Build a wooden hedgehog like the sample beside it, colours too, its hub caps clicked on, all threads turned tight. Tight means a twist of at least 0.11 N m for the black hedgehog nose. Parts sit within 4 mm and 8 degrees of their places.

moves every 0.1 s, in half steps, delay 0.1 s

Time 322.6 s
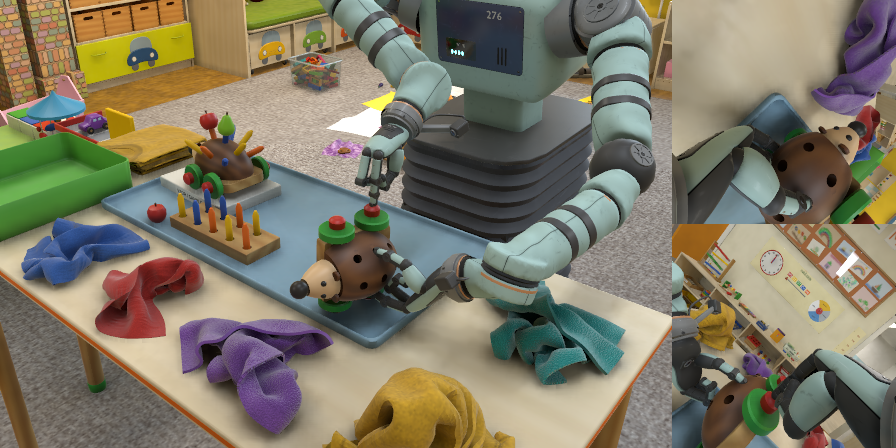C528 R515606467480592467441462428000t518537568i515541605m505536563e498539551 L515628452420480557516402489034t512493604i513431605m506462553e607599477

R499522502
R498526501i500498499
R499530502
R499532502i500497499
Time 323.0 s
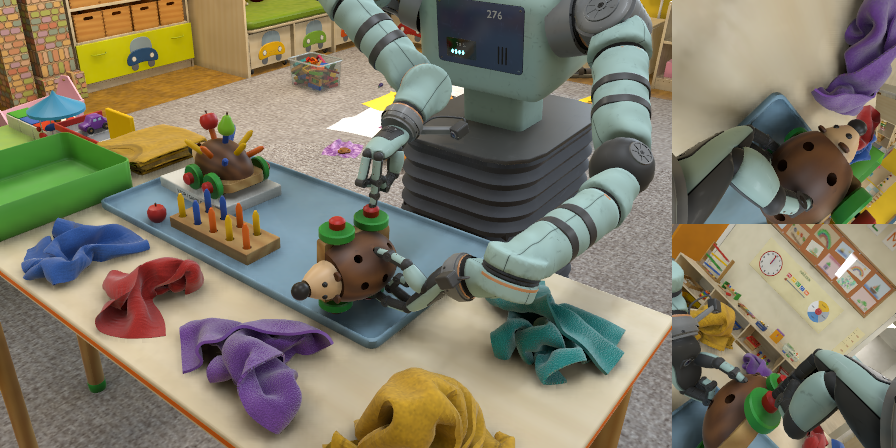C528 R515606467480592467441461429000t518537568i514542605m505536563e498540551 L515628452420481557516402489034t513493604i513431605m506462553e607599477

Ri500497499
hold
hold
R499526502
R499518502i500496499
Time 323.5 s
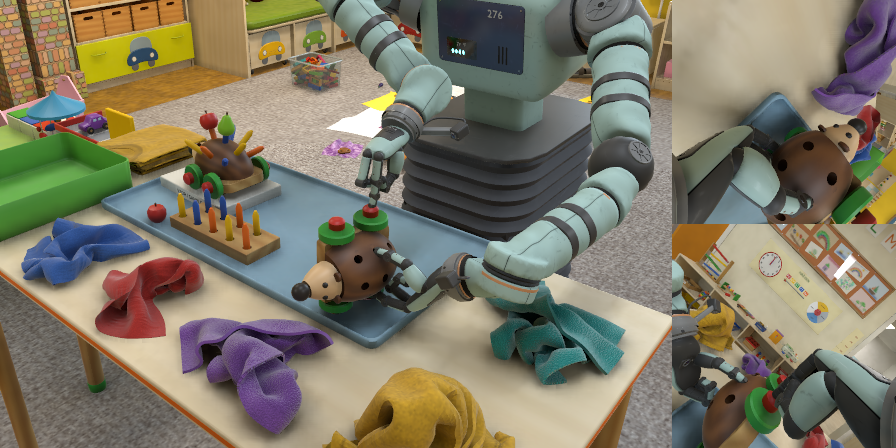C528 R515606467479592466442461429000t518537568i514542605m505536563e498540551 L515628452420481557516402489034t513493604i514431605m506462553e607599477

R499512502i501495498 Lt499474496
R499504502
R501496502
R501488504i500497499
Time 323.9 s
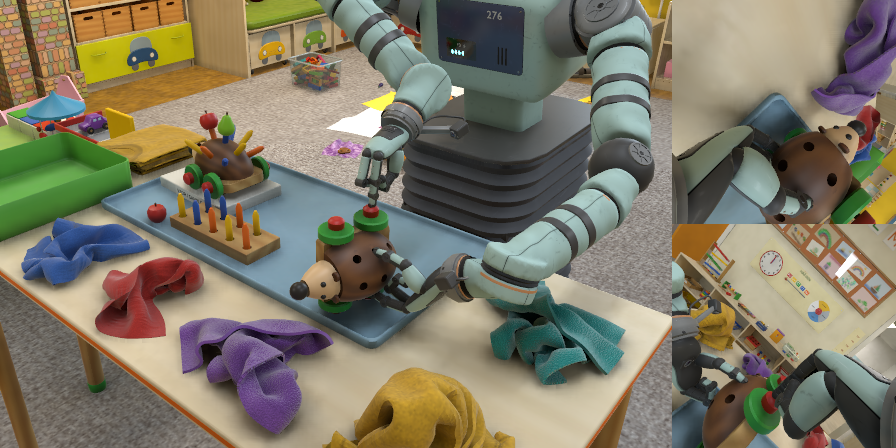C528 R514606467480592467441462429000t518537568i514542605m505536563e498540551 L515628452420481557516402489034t513494604i513431605m506462553e607599477

R501482504 Lt500472495i502521498
R502480506i500501501
R502480506e503482503
R501482504i500501500
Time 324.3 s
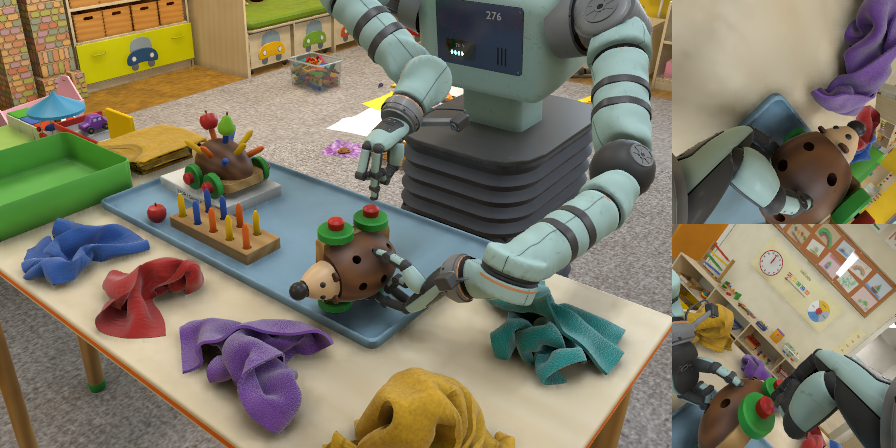C528 R515603467480593468441462428000t518537568i515539604m505536563e497538552 L515628452420480557516402489034t513493604i513430605m506462553e607599476

hold
hold
hold
Rt500501501i499504501
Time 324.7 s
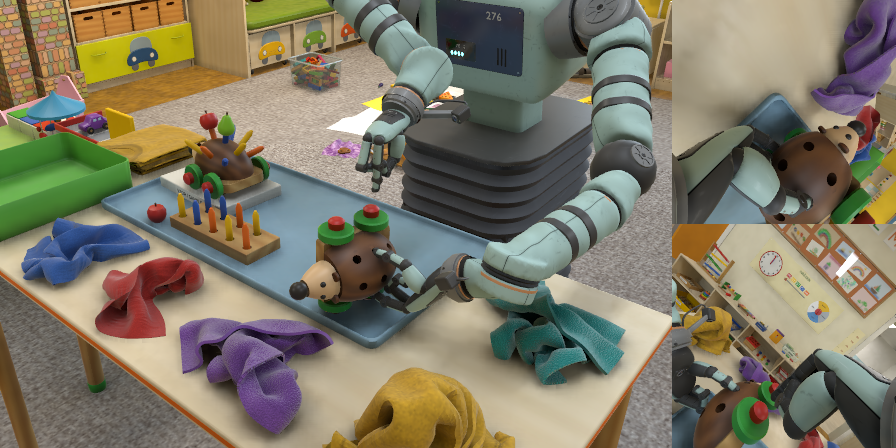C528 R515600467480593468441463428000t518537568i515538604m505536563e498535552 L515628452420481557516402489034t513493604i513430605m506462553e608600476

R501500504t499499514i499516504m500501509
Rt497485532i500533505m499512529
Rt496461534i504544501m499531539
Rt496457522i504536497m501549531
Rt498467506i505522496m501538514
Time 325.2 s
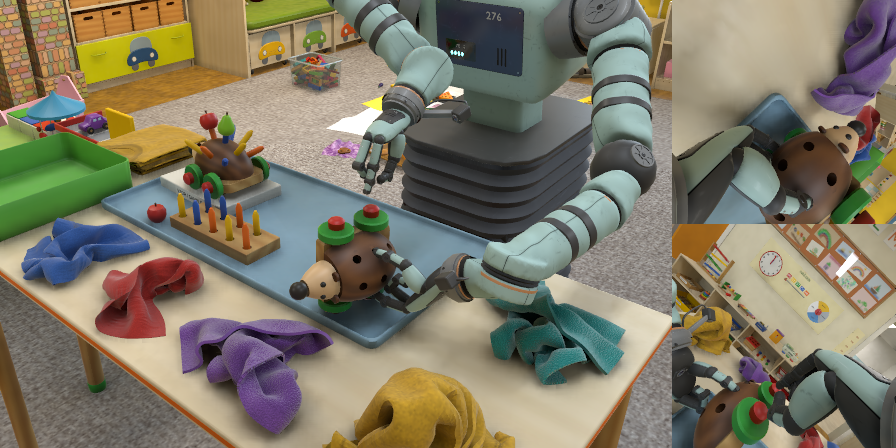C528 R515600467480593468441463428019t515524598i515566609m504546591e498535552 L515628452420481557516402489034t513493604i513430605m506462553e608600476

Rt499483498i503511497m501523502
Ri502507498m501511500
hold
hold
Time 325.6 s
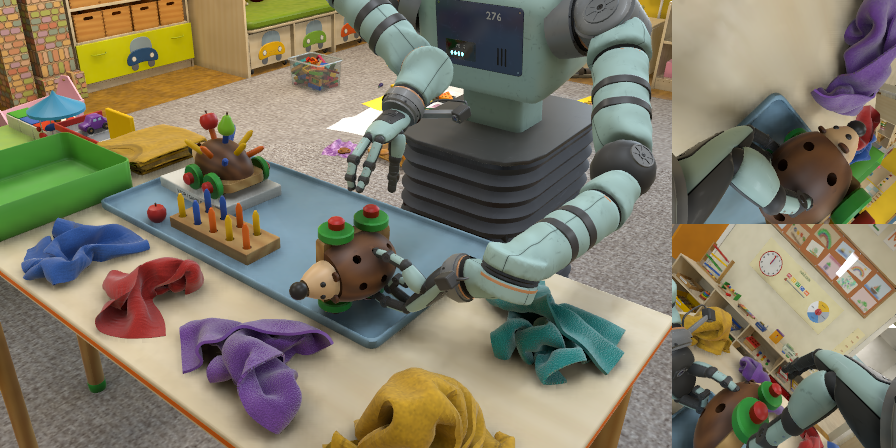C528 R515600467480593468441463428080t513491603i519586605m505586605e498535552 L515628452420481557516402489034t513493604i513430605m506462553e608600476

hold
R501504502509500496500t500509502i500496501m500497500
R500508500520502491500t500515502i500490501m500491500
R498514501531504484500t500516501i500488501m500489500
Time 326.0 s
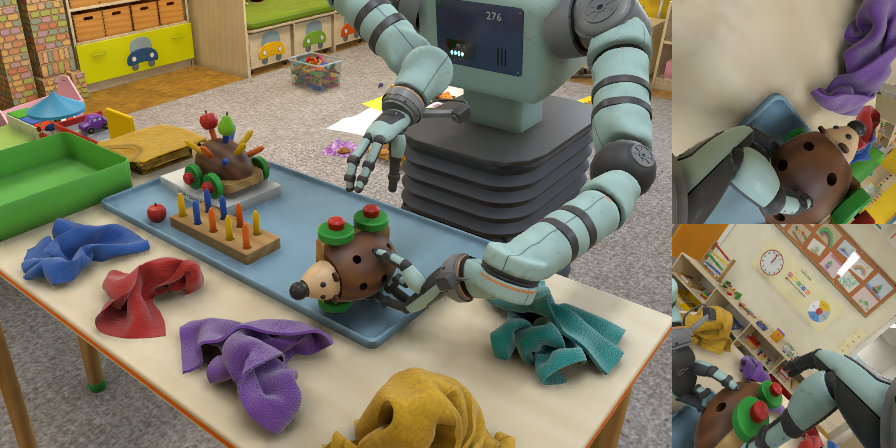C528 R515600467481594470441465427080t513491603i520588605m506589606e498535552 L515628452420481557516402489034t513493604i513430605m506462553e608600476

R498518501536504480500t500511500i500489500m500489500
R500518500531502484500t500509500i500490500m500489500
R502516501524502488500t500511500i500490500m500488500
R501510504513502493500t500507500i500489500m500488500 Lt499473495i502523497
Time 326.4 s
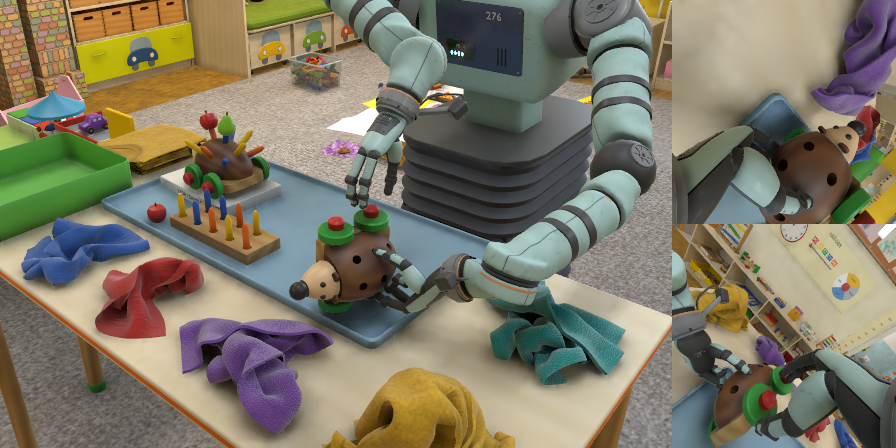C528 R515604467493600494436491424054t513507605i520573606m506575606e499539550 L515628452420481557516402489034t513493604i513430605m506462553e608600476

Rt500504500i500496500m500495500
Rt500503500i500495500m500494500
Rt500507499i500497499m500496499
Rt500501500i500497500m500497500
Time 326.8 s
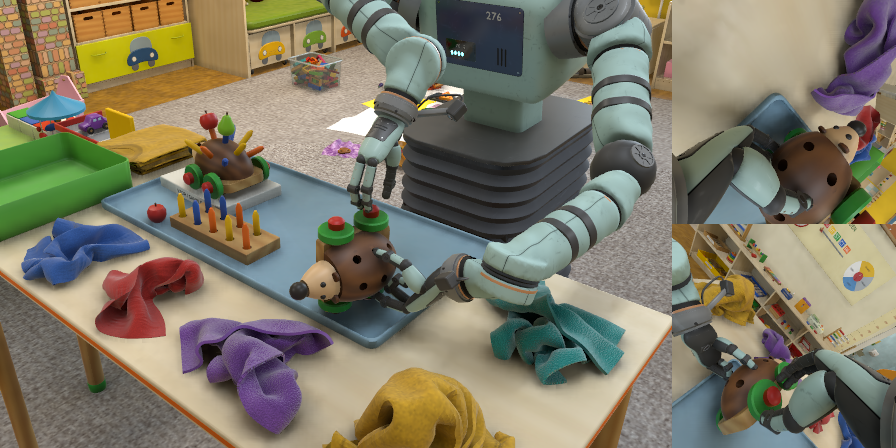C528 R515605467496600500435498424037t513515605i520565606m505565606e500540550 L515628452420480557516402489034t513493604i513430605m506462553e608600476

Rt500505499i500496499m500496499 Lt499474495
R499502502t500499500i500499500m500499500
R496508501500498500500t499500500
R493514498t500499500
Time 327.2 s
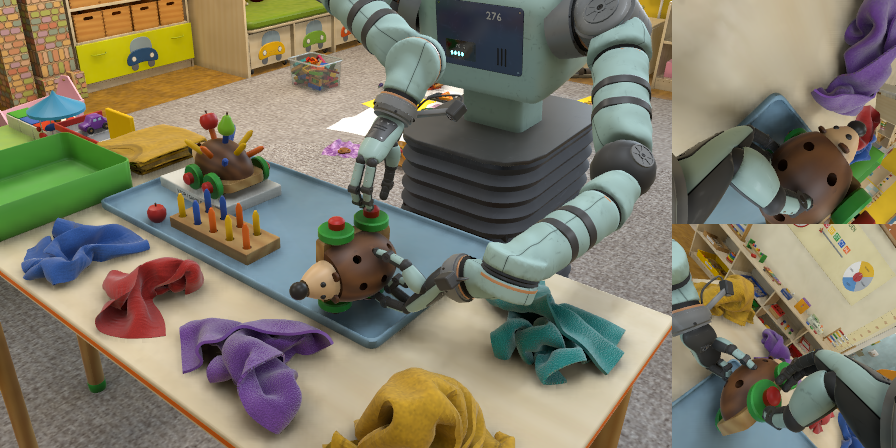C528 R515605467496600500435497424029t513519604i520560605m505560605e500540550 L515628452420480557516402489034t513493604i513431605m506462553e608600476

R493518498501496498500
R493518498
R496510501
R499504502
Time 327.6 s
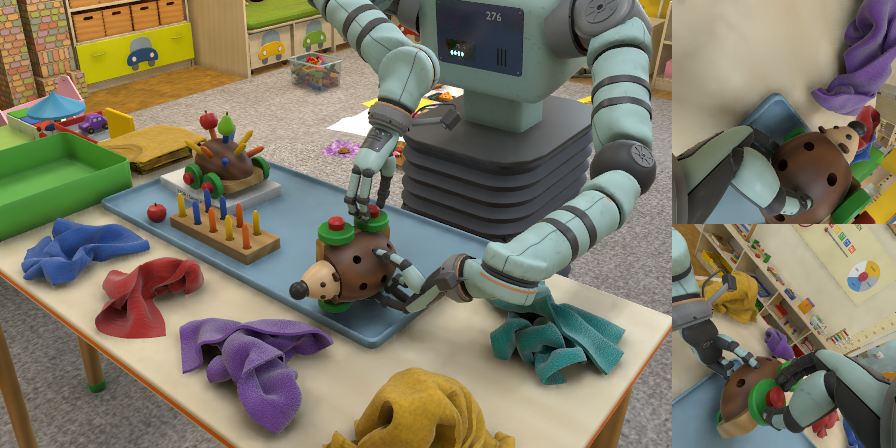C528 R514609466497600501437499422030t513518604i520561605m505561605e499543549 L515628452420481557516402489034t513493604i513431605m506462553e608600476

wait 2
Rt500502500i500498500m500497500
Rt500504500i500496500m500495500
Rt500504500i500496500
Rt500504500i500496500m500495500
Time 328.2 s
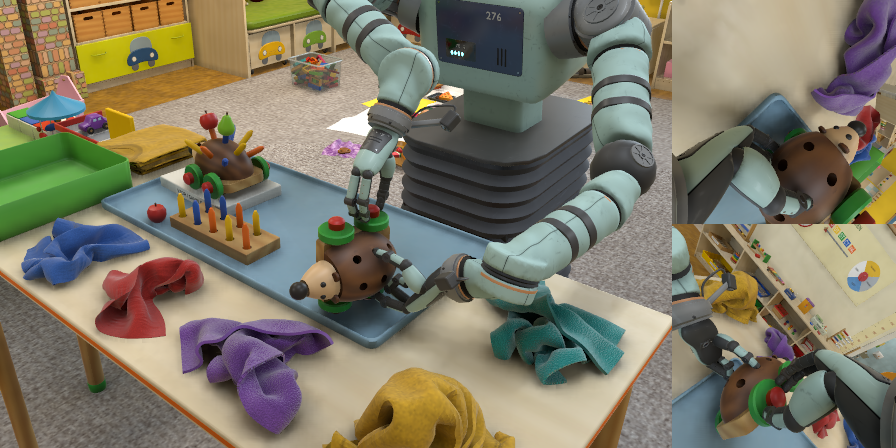C528 R514609465497600501437499422026t513520604i520559605m505558605e499544549 L515628452420480557516402489034t513493604i513431605m506462553e608600476

Rt500499500i500496500m500495500
Ri500496500
Rt500502500i501500500m500499500
Rt501508498i500499499m500499499
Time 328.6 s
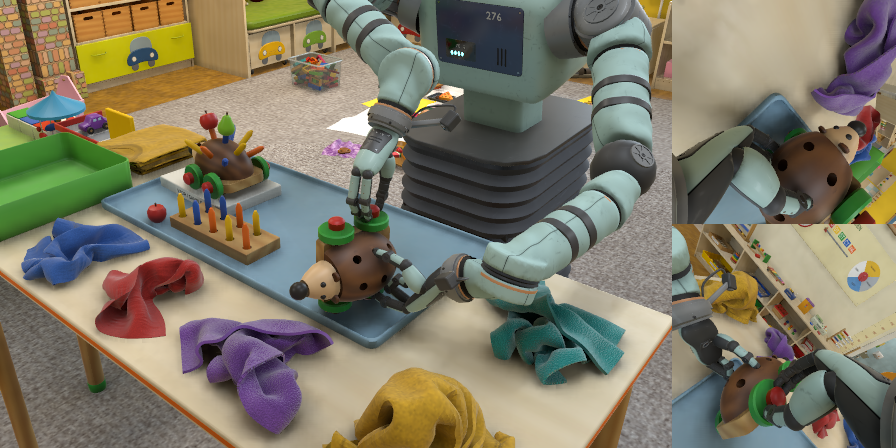C528 R514609465497600501437499422021t513520604i520554605m506553605e499544549 L515628452420481557516402489034t513493604i513431605m506462553e608600476

Rt500507499m500500499
R501500504t500506499m500498499
R501496504m500497499
R501494504t500506499i500498500m500496499
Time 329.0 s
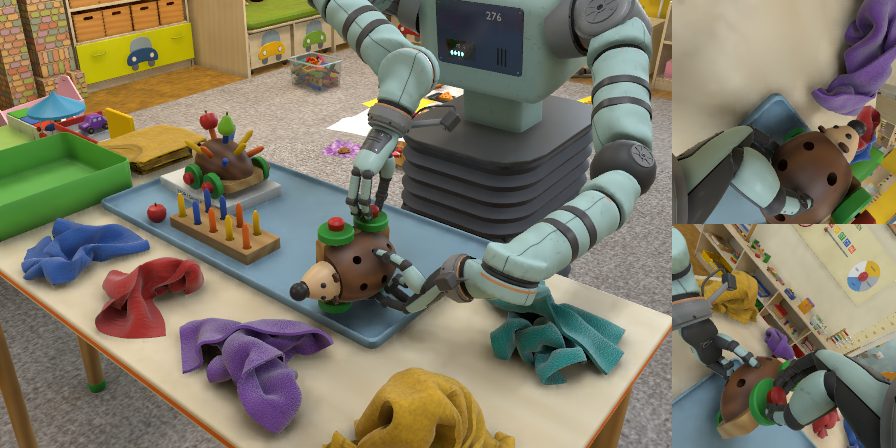C528 R514609465497600501437499422019t513523604i520554605m506554605e499544549 L515628452420481557516402489034t514493604i513431605m506462553e608600476

R499494504t501507499i500497500
Rt501508498m499495498
Rt501509498i499496499
Rt500510498m500494498
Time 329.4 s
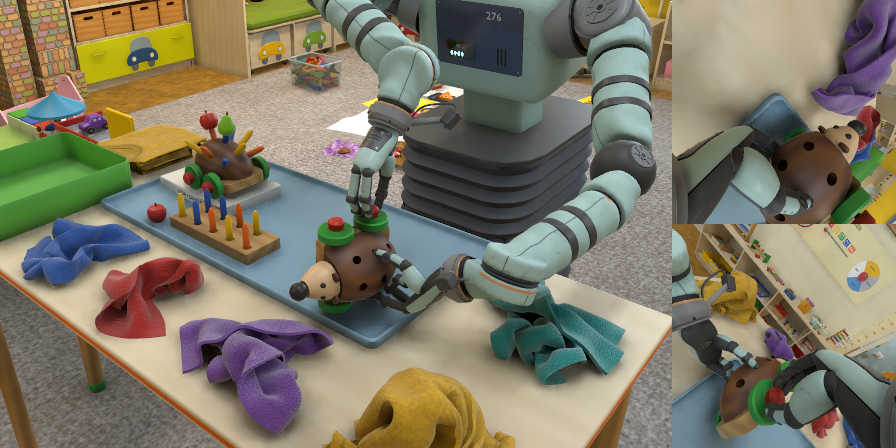C528 R514608466497600501437499422018t513523604i520554605m505554605e499543549 L515628452420480557516402489034t514493604i513431605m506462553e608600476

Rt500510497i499496499
Rt500511497i499495499m500494498
hold
Rt500508498i500496499m500495498
Rt500503499i500499499m500498499
R501498504t500499500i500501500m500501500
Rt500499500i500502500m500502500
Rt500498500i500502500m500502500 Lt498473495
Rt500498500i500503500m500503500
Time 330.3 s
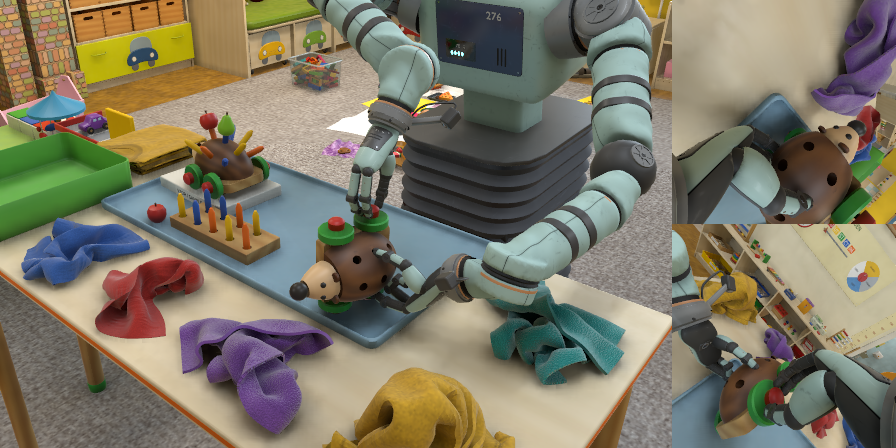C528 R514608465497600500437499422021t513522605i520555605m505555606e499543549 L515628452420481557516402489034t513493604i513431605m506462553e608600476

Rt500495500i500506500m500506500
hold
Rt500497500
Rt500499500
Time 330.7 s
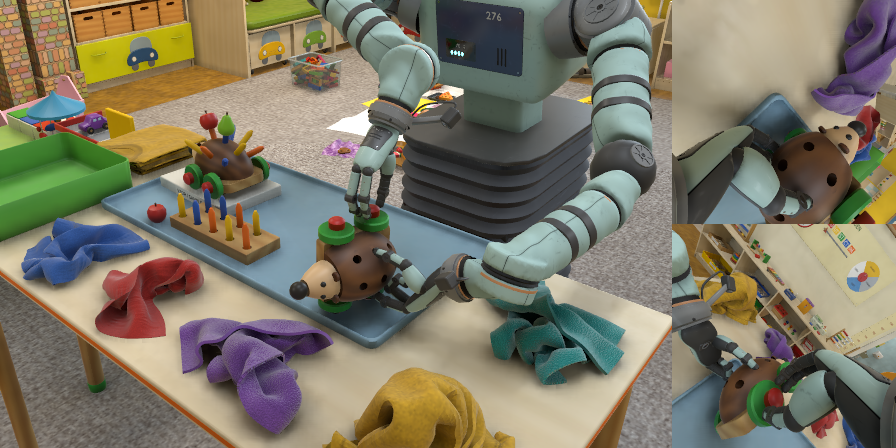C528 R514608466497600500437499422030t513518605i520560605m505560606e499543549 L515628452420480557516402489034t513493604i513431605m506462553e608600476

R499498502
R498490501500498500500
R493478498500494500500
R480470489500488500500
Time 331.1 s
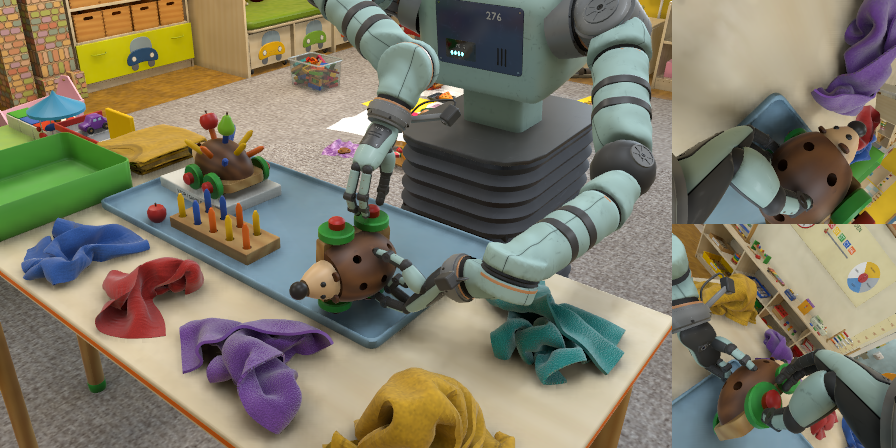C528 R513606465497600501438499422032t513517605i520561605m505562606e499543550 L515628452420480557516402489034t513493604i513431605m506462553e608600476

R468468479500480500500
R457484472501474498500
R453500469501472498500
R463516477500478500500
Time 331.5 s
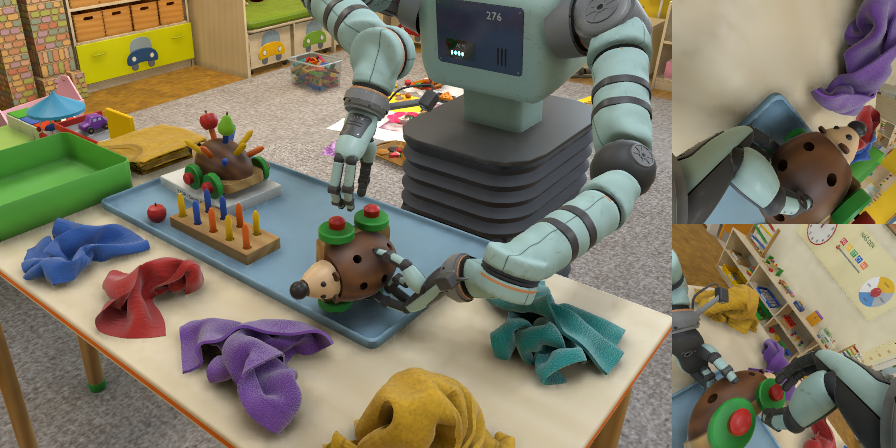C528 R506601459498600502451501413032t513517605i520561605m505562606e496544551 L515628452420480557516402489034t513493604i513431605m506462553e608600476

R478522487498486501500
R491516496
R499506502498498501500
hold
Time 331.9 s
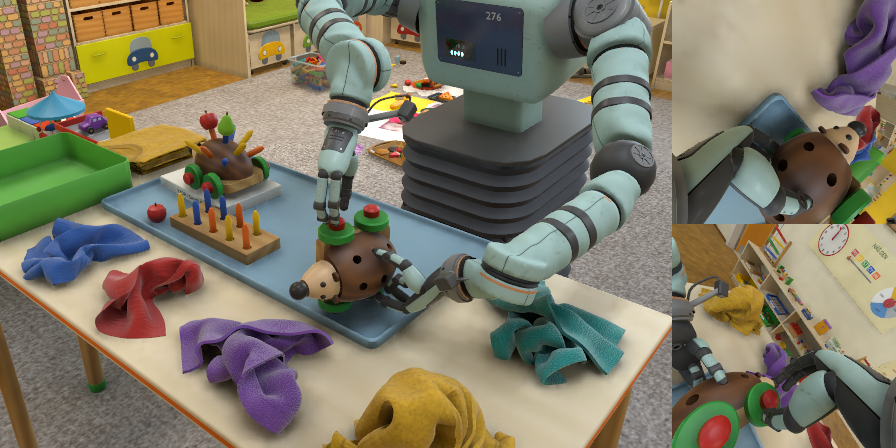C528 R501605456498600501459500409032t513517605i520561605m505562606e496550550 L515628452420480557516402489034t513493604i513431605m506462553e608600476

R501500504500500500500
hold
hold
R499508504t500502500m500499500
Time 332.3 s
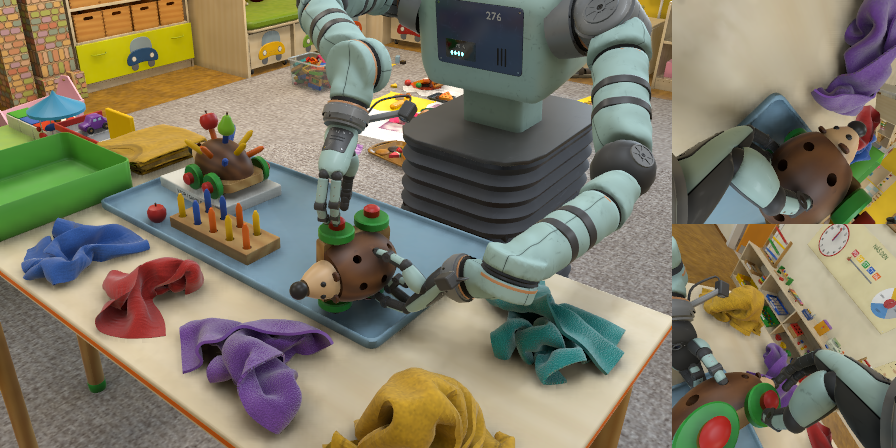C528 R501605456498600501459500409032t513517605i520561605m505562606e496551550 L515628452420480557516402489034t513493604i513431605m506462553e608600476

R500516506t500501500i500499500
R500518506498500501500e505504497
R499518504
hold
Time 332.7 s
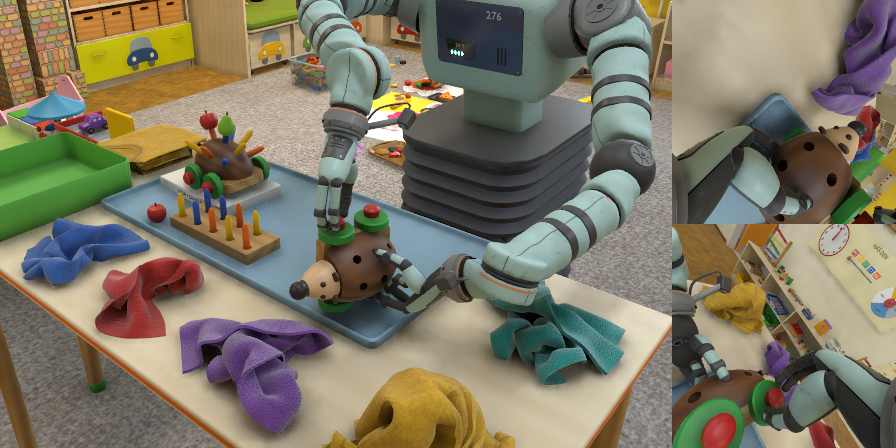C528 R501608456498600501459500409030t513518605i520561605m505561605e496551550 L515628452420480557516402489034t513493604i513431605m506462553e607599476

R502504506
hold
hold
Rt500503500i500498500m500497500
Rt500505500i500496500m500495500
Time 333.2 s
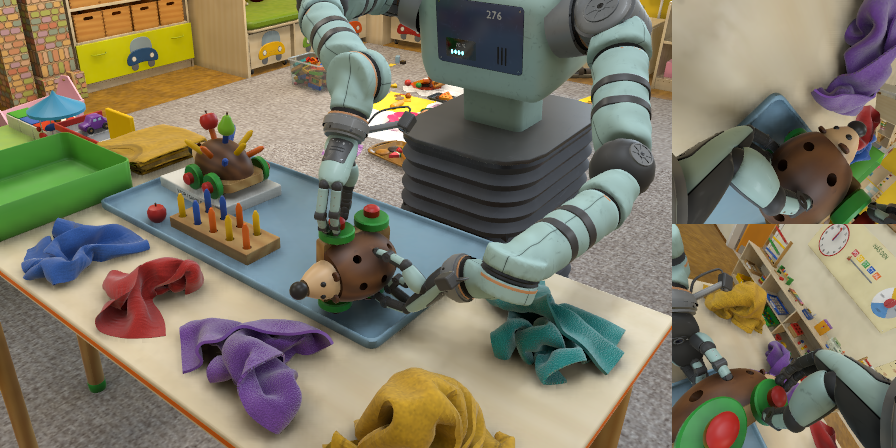C528 R501609456498600501459500409030t513518605i520560605m505561605e496552550 L515628452420480557516402489034t513493604i513431605m506462553e607599477

Rt500505500i500495500m500494500
Rt500505500i500495500m500494500
Rt500504500i500495500m500495500
Rt500501499i499500500m500499499
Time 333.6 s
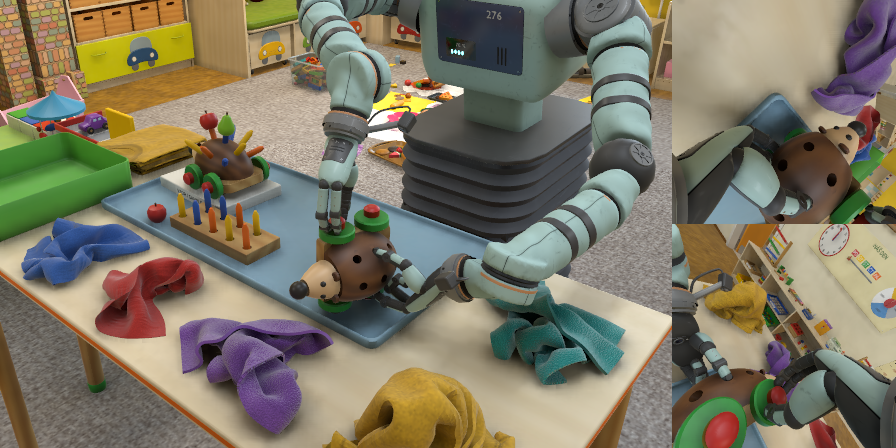C528 R501609456498600501459500409021t513522605i520556605m505555606e496552550 L515628452420480557516402489034t513493604i513431605m506462553e607599477

R501502504t500505498i499499499m500497498
Rt501510497i499498499m500495498
Rt501511497i500496499
R499498504t500507499i500498500m500496499
R499496504t500506499
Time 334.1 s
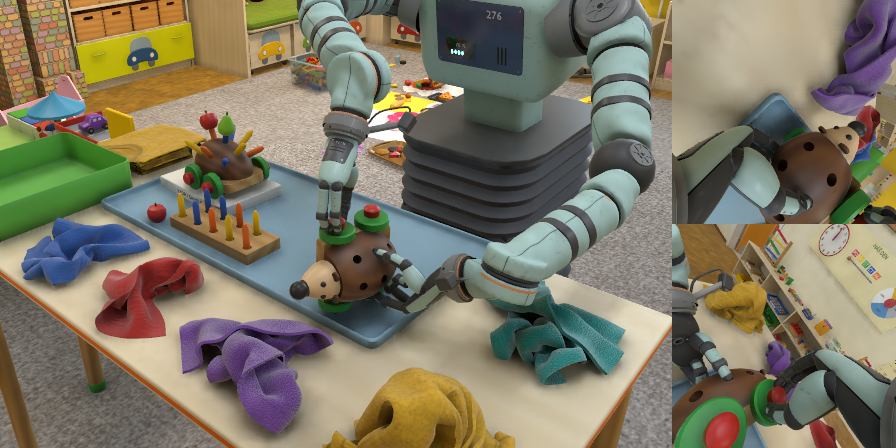C528 R501609456498600501459500409018t513524604i520554605m506555605e496552550 L515628452420480557516402489034t513493604i513431605m506462553e607599477

R501494504
R501494504t500507498i500498499
Rt500508498m499495498
Rt500510498i500497499
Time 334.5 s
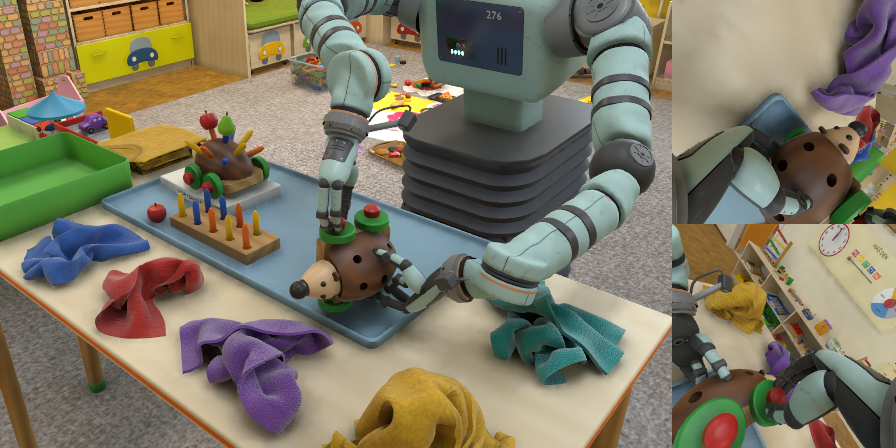C528 R501608456498600501459500409019t513523604i520554605m506555606e496551550 L515628452420480557516402489034t513493604i514431605m506462553e607599477

Rt500510497
Rt500511497i499496499m500493497 Lt499474496
Rm500493498
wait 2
Rt500506499i500498500m500497499 Lt500472495
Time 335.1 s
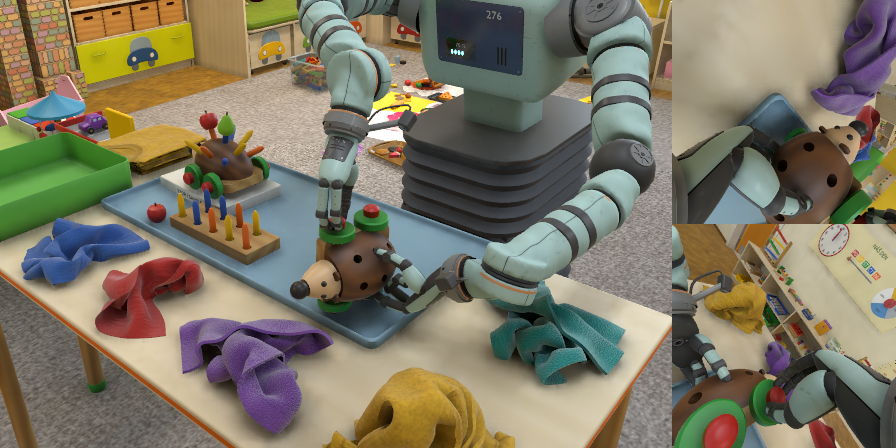C528 R501608456498600501459500409018t513523605i520554605m505554606e496551550 L515628452420480557516402489034t513494604i514431605m506462553e607599477

Rt500501500i500499500m500500499
Rt500499500i500501500m500501500
Rt500499500i500502500m500502500
Rt500498500i500503500m500502500
Rt500498500i500503500m500503500
Rt500496500i500505500m500505500
Rt500496500
Ri500503500
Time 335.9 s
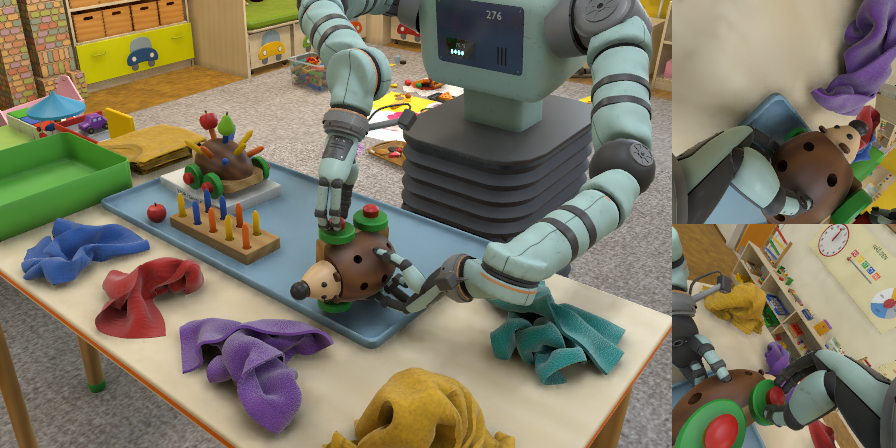C528 R501608456498600501459500409026t513520605i520558605m505559606e496551550 L515628452420480557516402489034t513494604i514431605m506462553e607599477

hold
Ri500501500
hold
R499492504
R502476506
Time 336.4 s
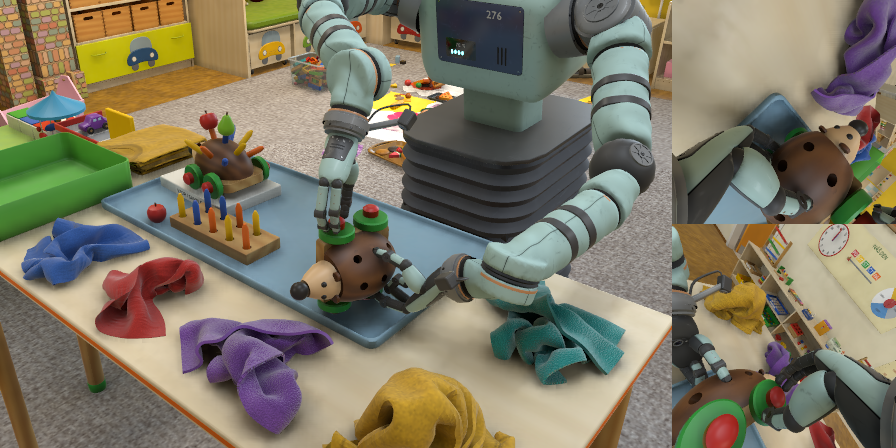C528 R501608456498600501459500409031t513517605i520561605m505562606e496551550 L515628452420480557516402489034t513494604i514431605m506462553e607599477

R502464506
R501462504
R501470504
hold
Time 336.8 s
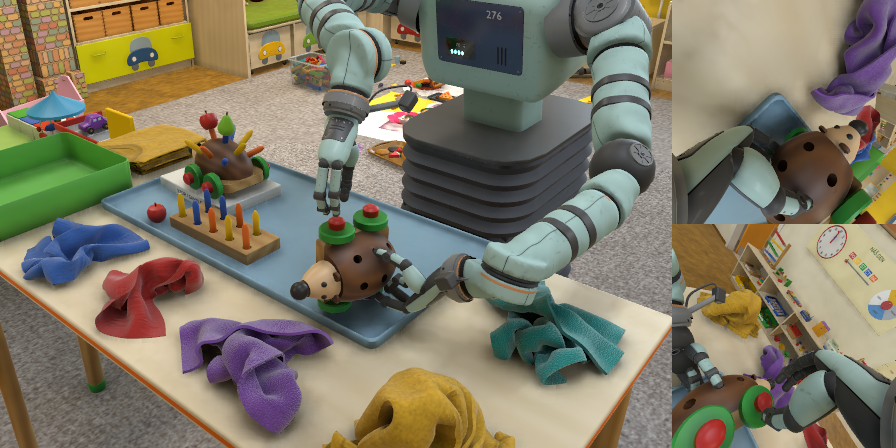C528 R501600456498600501459500409032t513517605i520561605m505562606e496548550 L515628452420480557516402489034t513494604i514431605m506462553e607599477

R501496504
hold
Lt500473496i501521498
hold
hold
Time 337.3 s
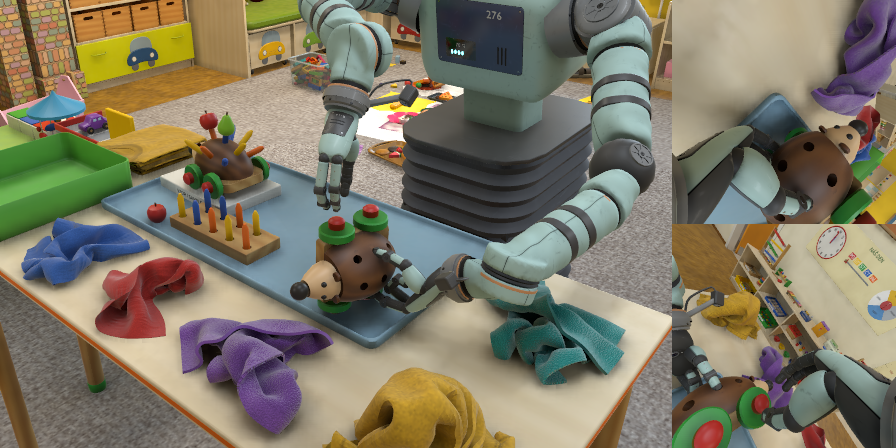C528 R501599456498600501459500409032t513517605i520561605m505562606e496547550 L515628452420480557516402489034t513494604i514431605m506462553e607599477

R500502506
R491504515503498497500
R473506532508494490500e465516517
R449504551510488483500e437530535
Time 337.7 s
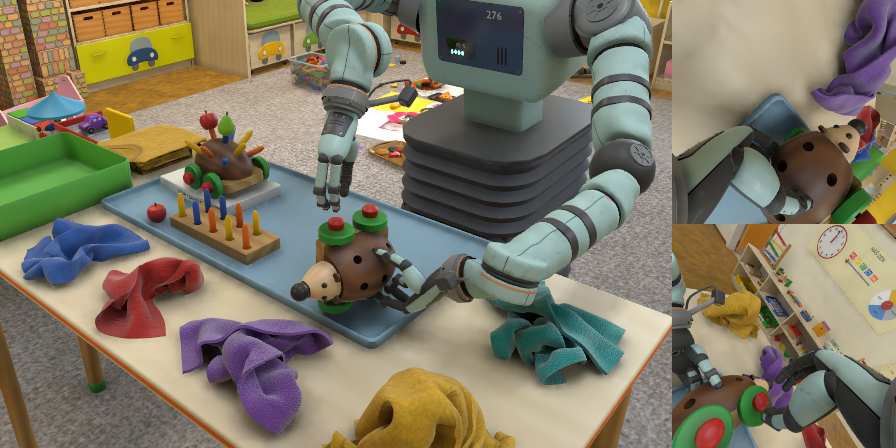C528 R501599457499600502460501408032t513517605i520561605m505562606e495547551 L515628452420480557516402489035t513494604i513431605m506462553e607599477

R421498570509480479500e415542553
R395484589505476480500e403548579
R371470608500474485500e404552598
R353458625494472493500e411550612
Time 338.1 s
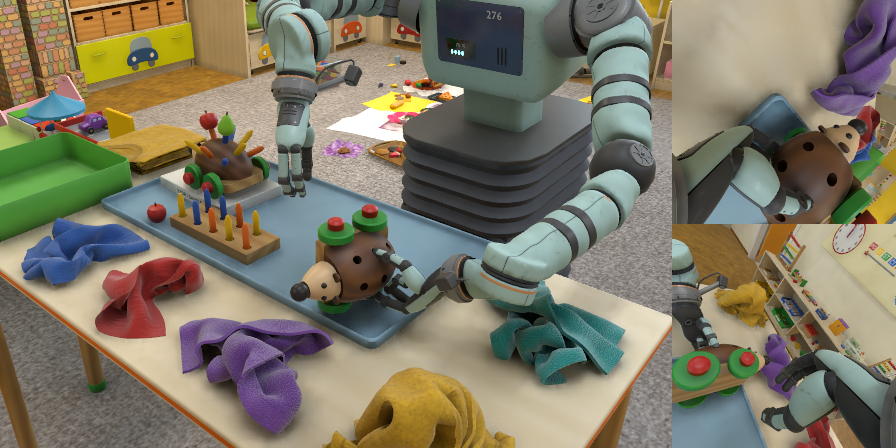C528 R485598471511599508473511404032t513517605i520561605m505562606e477555564 L515628452420480557516402489035t513494604i513431605m506462553e607599477

R350452636488474503500e426542621
R362448637487478512500e444530616
R389454622490482517500e463518596
R423466593494488516500e480508565
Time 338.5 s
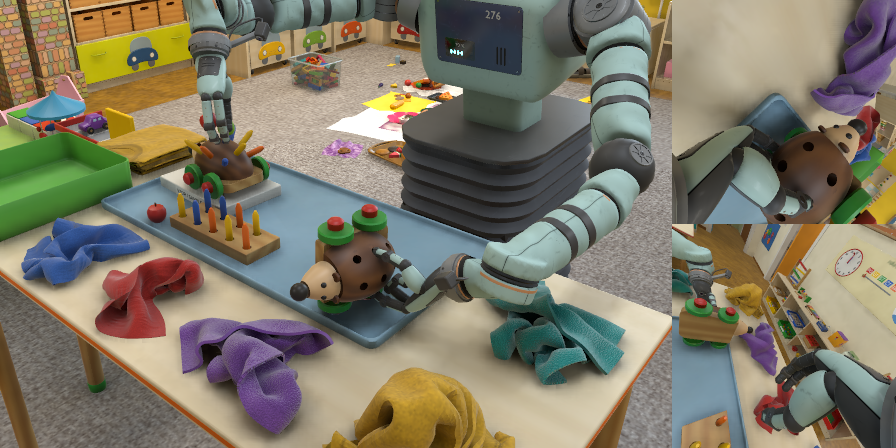C528 R454588498508600502492503400032t513517605i520561605m505562606e460564591 L515628452420481557516402489035t513494604i513431605m506462553e608599477

R460480552499494511500e492500531
R487494520
hold
hold
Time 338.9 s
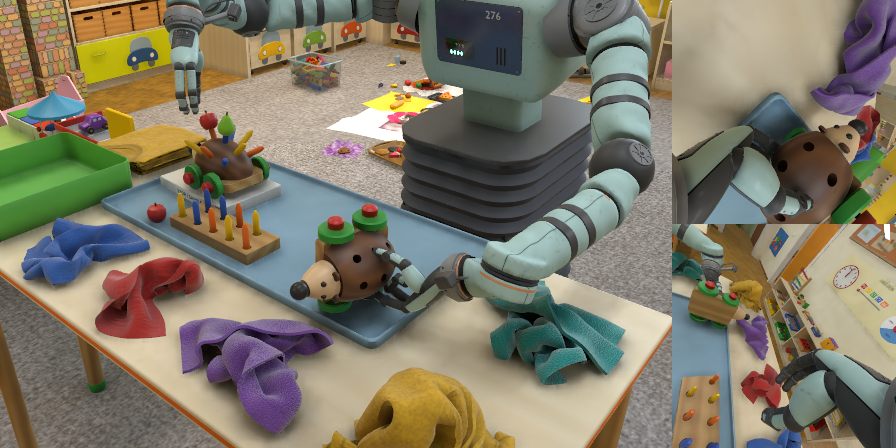C528 R443583511500600500497500400032t513517605i520561605m505562606e457566602 L515628452420481557516402489035t513494604i513431605m506462553e608600476

hold
hold
hold
R504500501
hold
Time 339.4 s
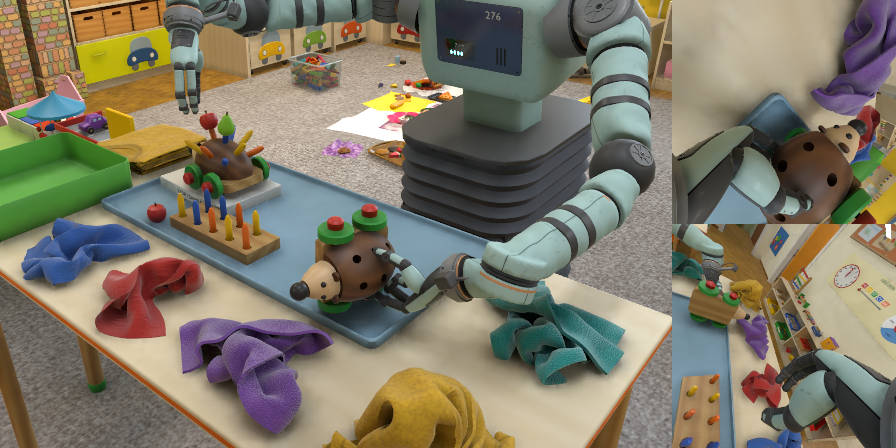C528 R443583511500600500497500400032t513517605i520561605m505562606e457565602 L515628452420481557516402489035t513494604i513431605m506462553e608600476

hold
L501494504
L501486504t501468493i503526495
L500476506498502501500t501468493i502528495
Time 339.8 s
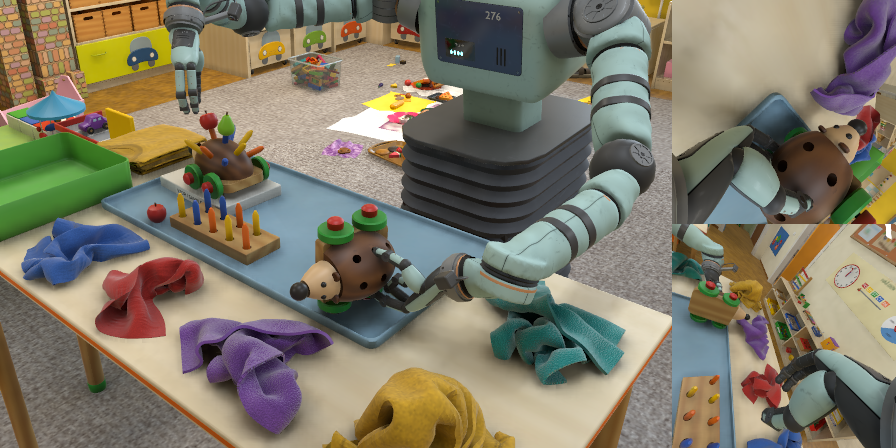C528 R443583511500600500497500400032t513517605i520561605m505562606e457565601 L515628452420481557516402489034t513493604i513430605m506462553e608600476

L499468513493506498500t502468493
L493464529486512493500t503468493
L486462543477522490500
L480464559467530484500
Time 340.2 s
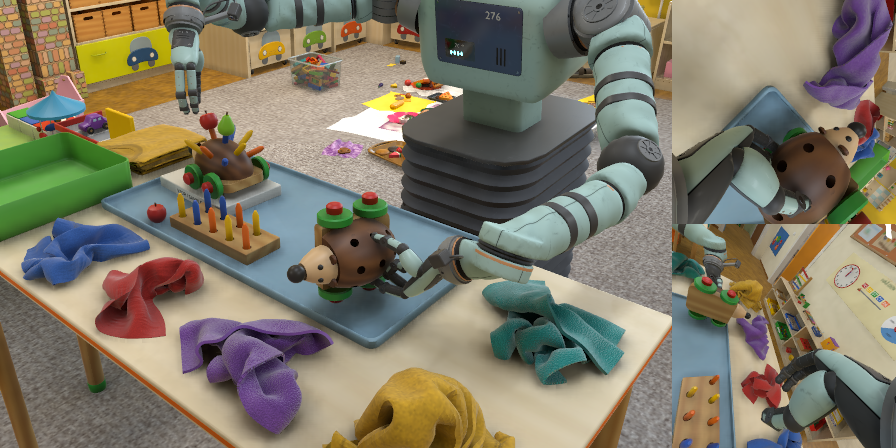C528 R443583511500600500497500400032t513517605i520561605m505562606e457565601 L514622455422487562512401494034t511493604i513431605m506462553e610597474

L474468573460536482500
L471474578454540483500
L471480580453542485500
L472484582452542490500
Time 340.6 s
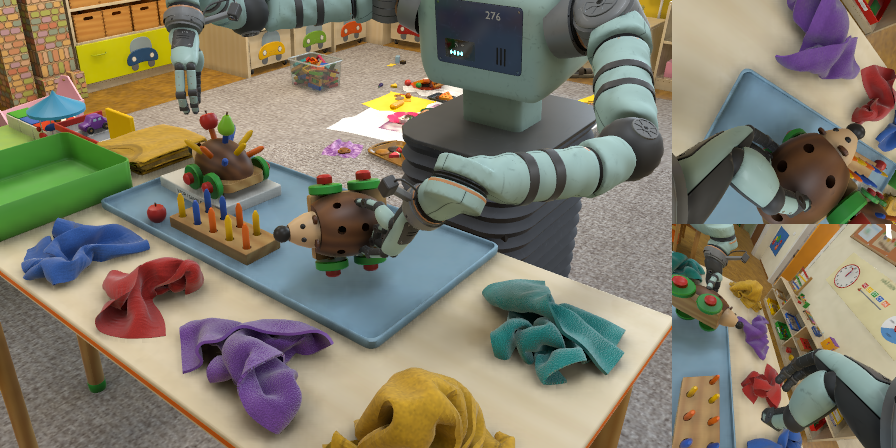C528 R443583511500600500497500400032t513517605i520561605m505562606e457565601 L509617470441517579501403523034t511493604i512431605m506462553e605588471

L472488582449540495500
L472492582450540499500
L472496584451542502500e444484515
L472498584450540507500e445492520
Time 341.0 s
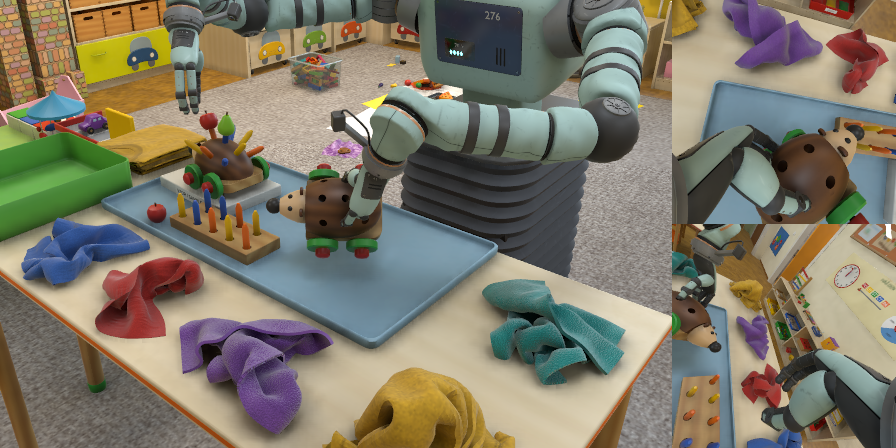C528 R443583511500600500497500400032t513517605i520561605m505562606e457565601 L503615488468552579509418557034t511493604i512431605m506462553e595581471

L472502584451540511500
L475506585452542515500t504468493
L477514585453540518500
L478518582458538521500
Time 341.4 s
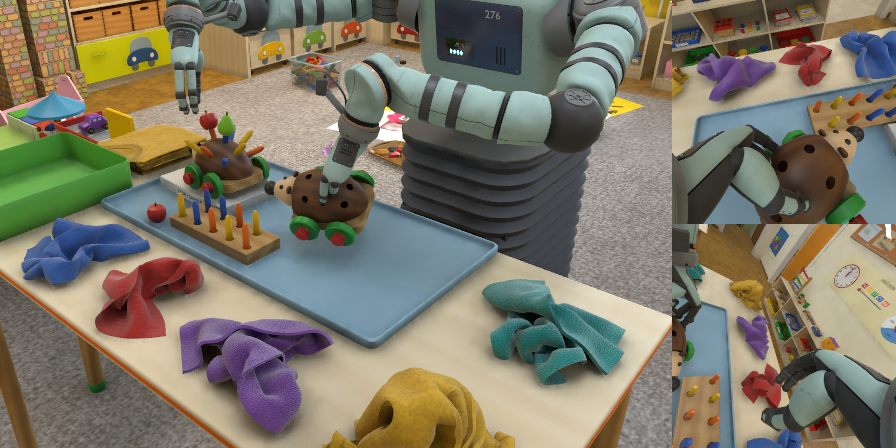C528 R443583511500600500497500400032t513517605i520561605m505562606e457565601 L497617506486578561535446577034t511493604i512431605m506462553e584580476

L480522575462536522500
R504500501 L485524562470530520500
L491522546479522516500
L496518526488512509500
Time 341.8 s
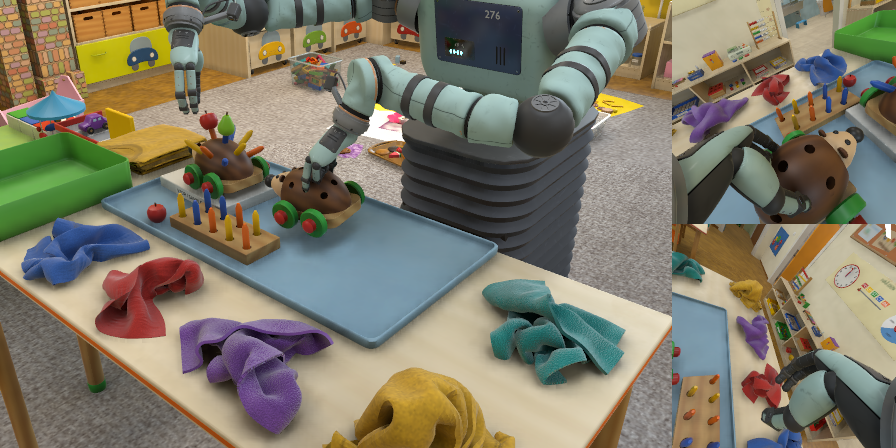C528 R443583511500600500497500400032t513517605i520561605m505562606e457565601 L492622521486591540562477575034t511493604i512431605m506462553e577585482

L501512510495506505500
L502506501
hold
hold
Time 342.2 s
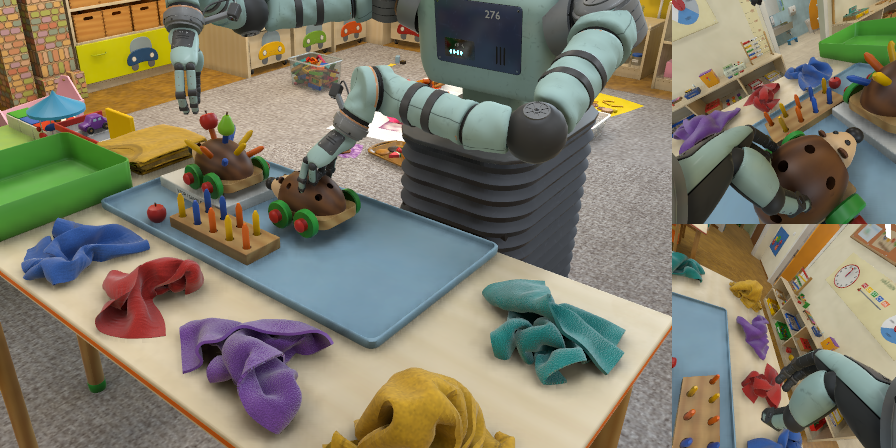C528 R443583511500600500497500400032t513517605i520561605m505562606e457565601 L491626525484592535568484572034t511493604i512431605m506462553e577588484

hold
hold
L504502499
L504506499504500501500t504469494i503525496
L504512499507500502500
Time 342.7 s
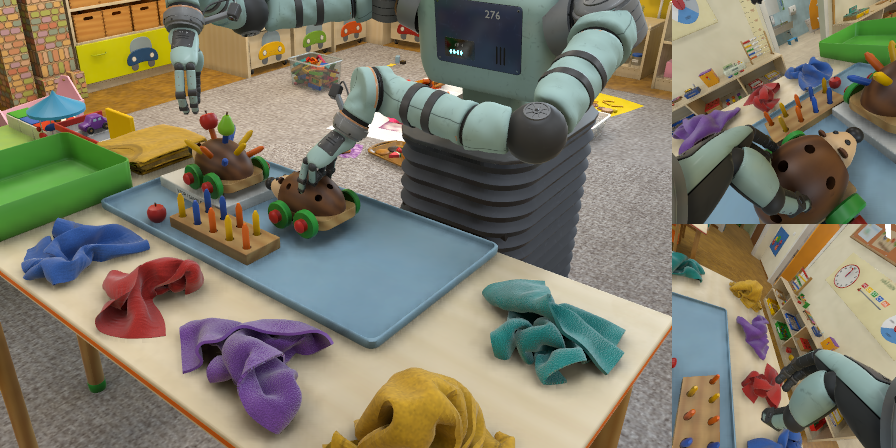C528 R443583511500600500497500400032t513517605i520561605m505562606e457565601 L491626525484592535567484572034t511493604i512431605m506462553e577588484

L504514499505500503500
L504510499t504470494
L502504499502500501500
L502500501
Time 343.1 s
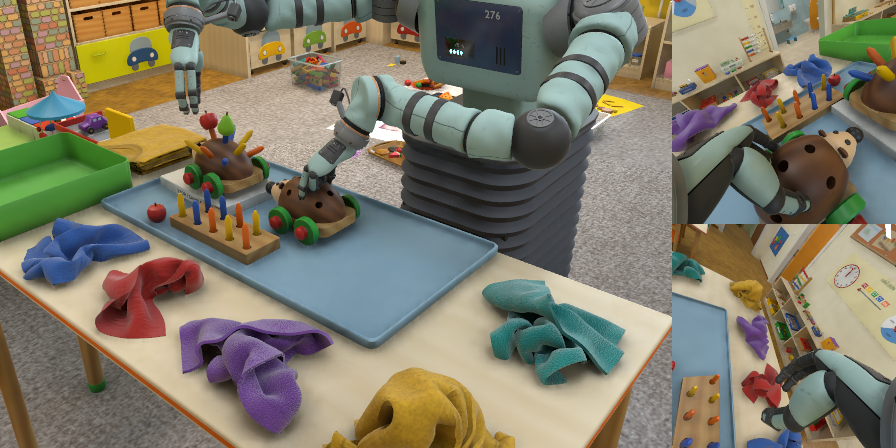C528 R443583511500600500497500400032t513517605i520561605m505562606e457565601 L492629524484591539568482571034t512493605i512431605m506462553e578590484

hold
Li503524497
hold
hold
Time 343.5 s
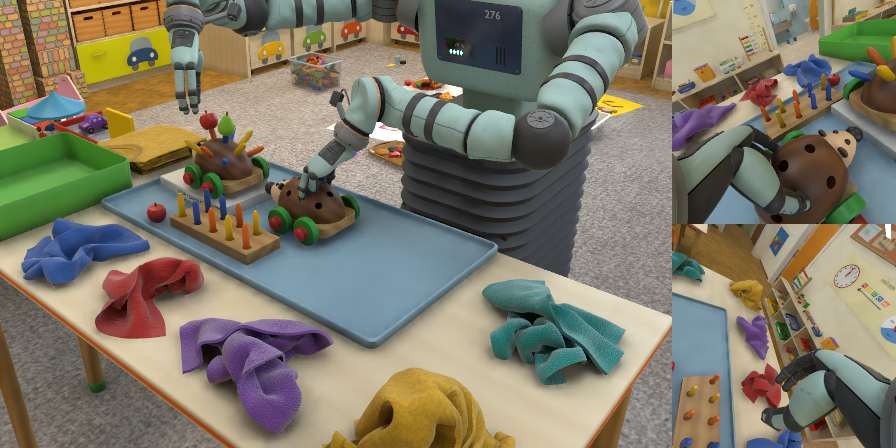C528 R443583511500600500497500400032t513517605i520561605m505562606e457565601 L491629525483590539568481571034t512493605i512431605m506462553e578591484

hold
L502498499503500497500t502476497i501520498
L501500498508500492500t501491500i500508500
L501496496517500485500t500501500i500500501
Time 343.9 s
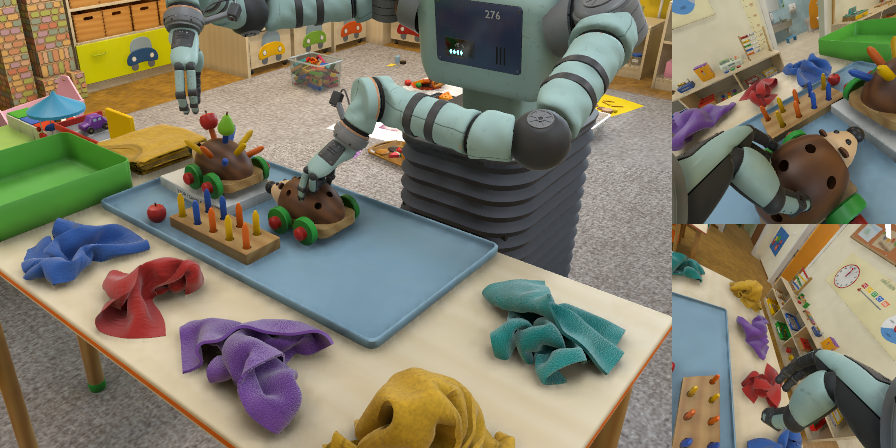C528 R443583511500600500497500400032t513517605i520561605m505562606e457565601 L491629525484590540567480571034t512493605i513431605m506462553e578590484

L498494494524498481500i500499500
L498494492526498481500t500502500i500498500
L498492492522500482500t501498500m500501510
L496490491517500485500m500501507
